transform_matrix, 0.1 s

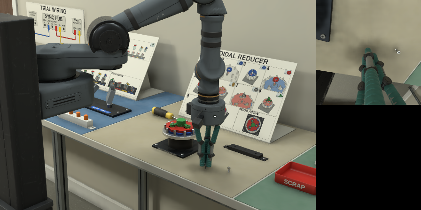R 414 -274 23, 0 0 -100, 87 -49 0, 8. Base. Camera -650 -1079 655, 69 65 -32, 69 -72 1
matrix: 0.487 0.873 0.001 0.414 0.873 -0.487 -0.001 -0.274 0.000 0.001 -1.000 0.023; gripper: 0.008
base: 0.000 0.000 0.000

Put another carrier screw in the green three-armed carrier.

matrix: 0.487 0.873 0.002 0.413 0.873 -0.487 -0.001 -0.274 0.000 0.002 -1.000 0.031; gripper: 0.000
